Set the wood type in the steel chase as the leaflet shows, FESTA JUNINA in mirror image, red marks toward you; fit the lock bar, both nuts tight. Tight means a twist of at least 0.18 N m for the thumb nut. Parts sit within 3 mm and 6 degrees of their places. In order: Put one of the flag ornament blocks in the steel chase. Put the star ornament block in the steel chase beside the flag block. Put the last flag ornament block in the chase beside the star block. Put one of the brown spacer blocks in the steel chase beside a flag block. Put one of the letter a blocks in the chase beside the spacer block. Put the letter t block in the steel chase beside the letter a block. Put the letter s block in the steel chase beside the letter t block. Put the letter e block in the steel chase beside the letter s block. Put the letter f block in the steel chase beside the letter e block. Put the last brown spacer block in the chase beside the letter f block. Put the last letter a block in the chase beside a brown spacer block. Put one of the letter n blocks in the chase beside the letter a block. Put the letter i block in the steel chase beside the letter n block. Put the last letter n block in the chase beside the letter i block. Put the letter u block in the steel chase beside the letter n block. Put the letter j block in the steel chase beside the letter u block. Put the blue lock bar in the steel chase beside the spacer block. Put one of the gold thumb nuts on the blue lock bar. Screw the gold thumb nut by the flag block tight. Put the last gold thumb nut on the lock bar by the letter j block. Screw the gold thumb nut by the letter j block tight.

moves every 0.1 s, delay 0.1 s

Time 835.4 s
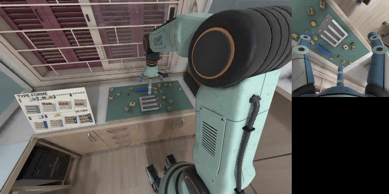C549 R506605366500600500409500459142t500418647i571541647m429541647e533516287

hold
R500503500
R500510500e500509500
R500517500e500518500
R501519499e500521499
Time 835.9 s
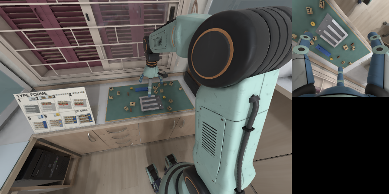C549 R506606366500600500409500459142t500418647i571541647m429541647e533515287

R500513500e500515499
Re500508500
hold
hold
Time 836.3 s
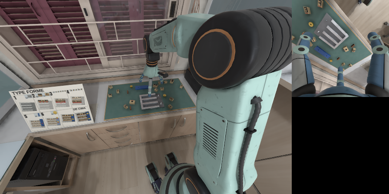C549 R506605365500600500409500459142t500418647i571541647m429541647e533516287

hold
hold
R501511509500514500500t500511500i491495500m509495500
R502521518500528500500t500512500i490494500m510494500
R502526523500538500500t500511500i491495500m509495500
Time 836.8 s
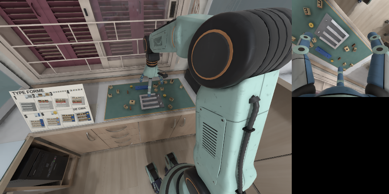C549 R506607367500600500405500468142t500420647i569540647m431540647e533517289

R502526524500546500500t500507499i491495499m509495499
R502524521500548500500t500506500i491495500m509495500
R502523520501548500500t500505500i491495500m509495500
R502522519501549500500t500506500i490494500m510494500
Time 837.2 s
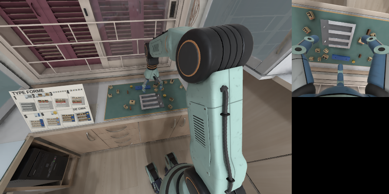C549 R507618376500600499405501531114t500434647i556532647m444532647e531524299

R501521518500549500500t500507500i490494500m510494500
R501521518500550500500t500508500i490494500m510494500
R502521518501548500500t500508500i490494500m510494500
R502522519501549500500t500508500i490494500m510494500
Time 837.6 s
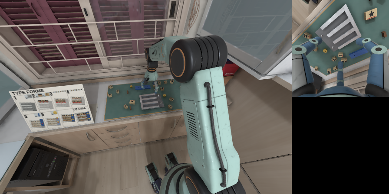C549 R508627385500600499451501587091t500442647i544526647m456526647e529531308

R502522520501548500500t500508500i490494500m510494500
R502524522501548500500t500508500i489494500m511494500
R502525523500546500500t500511500i490494500m510494500
R502523520500537500500t500512500i495497500m505497500
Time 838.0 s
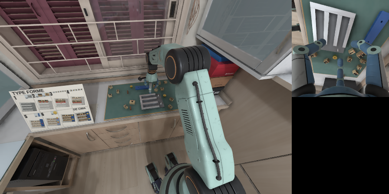C549 R509638394500600499523500597067t500452647i533519647m467519647e528540317

R501519516501525500500t500512500i496498500m504498500
R501510509501513500500t500509500i499499500m501499500
Rt500507498i488493496m512493496
R500500500t500505500i499500500m501500500
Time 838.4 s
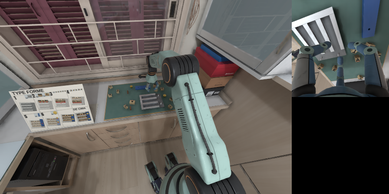C549 R509645401500600499560501580048t500466647i527515647m473515647e528549323

Rt500509497i490495496m510494496
Rt500501501i505503502m495503502 B501500499
Ri504502501m496502501 B508504490
B522509473
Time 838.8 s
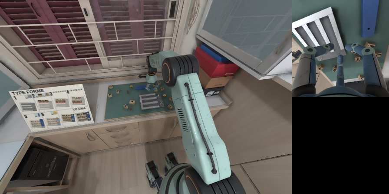C549 R509645401500600499561500580032t500474645i520512645m480511645e528549323

B537514455
B546517444
B549519440
B545517445
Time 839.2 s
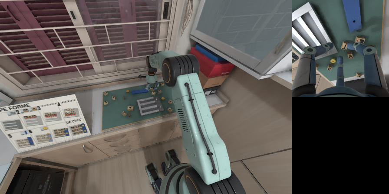C549 R509645401500600500560500580042t500470647i525514646m475514646e527549326

B536514456
B521509473
hold
hold
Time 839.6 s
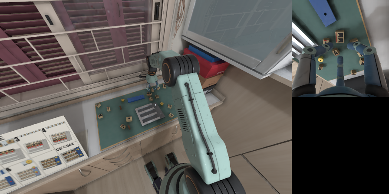C549 R510646400501600499561500580042t500470647i525515646m475514646e529549322

hold
hold
hold
hold
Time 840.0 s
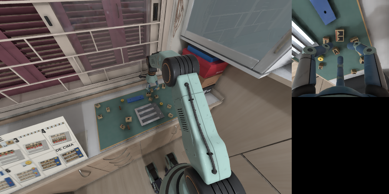C549 R509645401500600499560500580042t500470647i525515646m475514646e528549323

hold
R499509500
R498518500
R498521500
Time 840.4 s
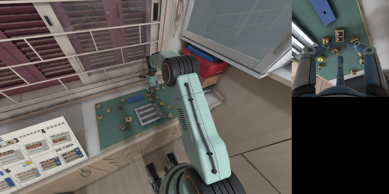C549 R509647401500600499560500580042t500470647i525515646m475514646e528550323

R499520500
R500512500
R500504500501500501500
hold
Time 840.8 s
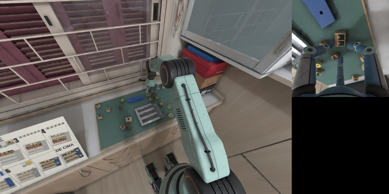C549 R509655401500600499560500580042t500470647i525515646m475514646e527553325

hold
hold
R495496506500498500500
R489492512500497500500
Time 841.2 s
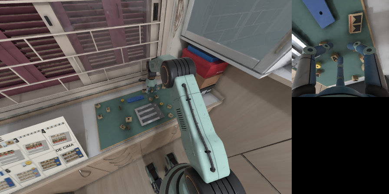C549 R509655401500600500561500580042t500470647i525515646m475514646e527553325

R482494519500495500500
R478498523500493500500
R481504520500494500500
R487507514500496500500
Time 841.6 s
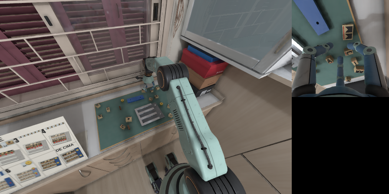C549 R501652408500600500554500584042t500470647i525515646m475514646e524562329

R494506507
R498502502
R500500500
hold
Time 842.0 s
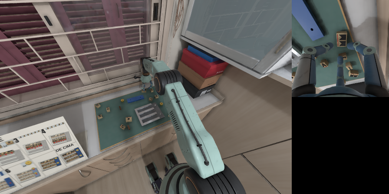C549 R498655412500600499551501586042t500470647i525515646m475514646e522570331

R500502501t500498500i502501500m498501500
R498509503500499500500
R496516504m498501500
R496516503
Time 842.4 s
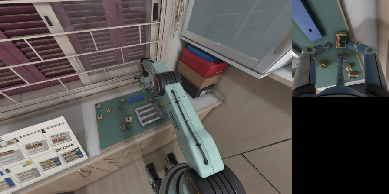C549 R497657413500600500550501586046t500469647i527515646m473515646e522572332

R499513501
R500508500
R500504500
hold
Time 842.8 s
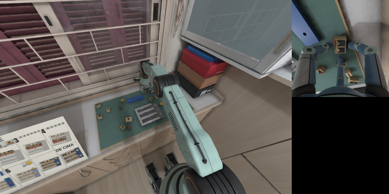C549 R497662413500600500550501586047t500469647i527516646m473516647e521576333

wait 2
Rt500511500i490494500m510494500
Rt500504499i496498499m504498499
Rt500504500i497498500m503498500
Rt500501500m504498500
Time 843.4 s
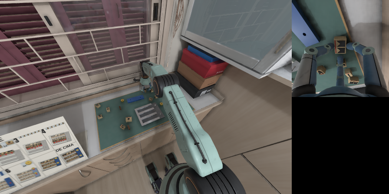C549 R497662413500600500550500586035t500475647i522513647m478513647e521576333

Rt500500501
Rt500499500
Rt500503499i497498499m502499499
Rt500506498i495497498m503498498
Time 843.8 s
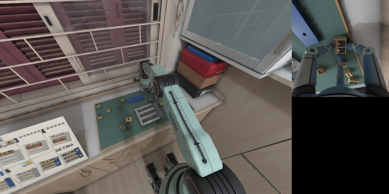C549 R497662413500600500550500586034t500474647i523513647m481511647e521576333

R500494498500499500500
R500484494t500504499
R498475483501497500500i496496499
R497470466503493500500i497496499
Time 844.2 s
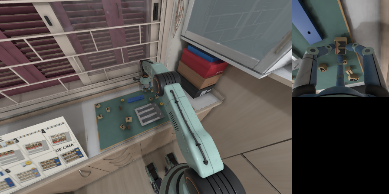C549 R497658411500600500549500587029t500477646i521514646m483509645e521572332

R496474451504489501500
R495485441504486501500
R495494435504484501500
R495499435504484501500
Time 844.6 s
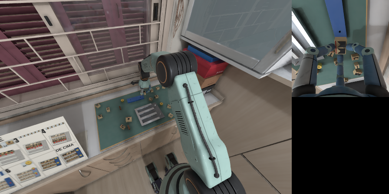C549 R495649393498600506536495593029t500476646i521513646m483509645e522544317

R495503438504486500500
R496508444503488500500
R497513456501492500500
R498516472500496500500
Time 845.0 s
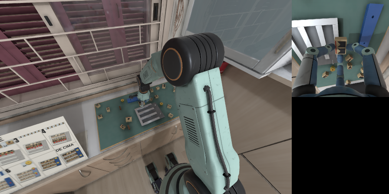C549 R493651364495599513513488598029t500476646i521513646m483509645e523528301

R498513485
R499507494499499500500
R500502498
hold
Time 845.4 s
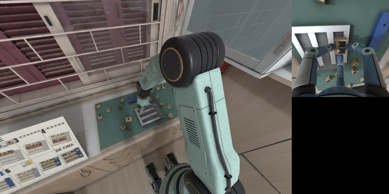C549 R492655358494599513510488599029t500476646i521513646m483509645e522527299

hold
R499504498501500502500
R497508496502499503500
R498507496
R499504497
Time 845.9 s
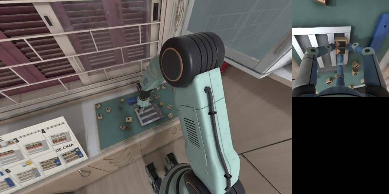C549 R492657357492599514510487599029t500476646i521513646m483509645e522527300

R499503500495500498500
R498504503490500496500
R498505503491500496500
R498504501494500497500
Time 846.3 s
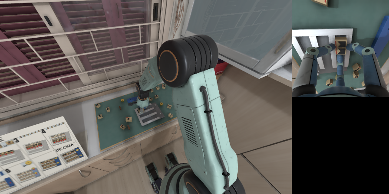C549 R491658357495600507510494599029t500477646i521514646m483509645e521530302

R497503500i497495499
R497501500
hold
hold
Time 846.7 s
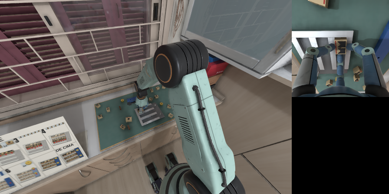C549 R490660357497600502510499600029t500477646i521513647m483509645e519532305

R500500500
hold
Rt500502499i498496498
R499500500t500501500i499499500
Rt500499500i501501500m499501500
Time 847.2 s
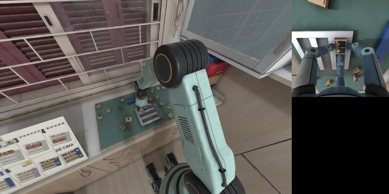C549 R490660357497600502510499600029t500476647i521513647m484509645e519532305

Rt500497500i503502500m497502500
R500499500t500495500i505502500m495503500
R501493500
R500486499500499500500i502500500m495503501
